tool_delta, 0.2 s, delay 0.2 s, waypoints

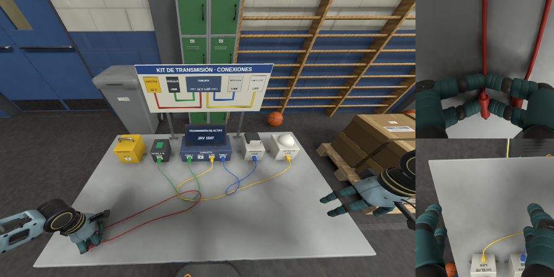R 426 433 154, 0 100 1, -100 0 -1, 112, tips 19 -66 131, 19 66 131, -19 67 131, -19 -66 131. L -431 649 129, 0 100 -1, 45 0 -89, 0, tips 19 5 106, 19 -6 106, -19 -11 106, -19 11 106. Base. Camera 638, 0 70 72, 100 0 0

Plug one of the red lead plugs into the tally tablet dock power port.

R500501499500500500500i500500500m500500500r500500500 L500500485500501500500t500490491i500515487m500516486r500484486 B500499500
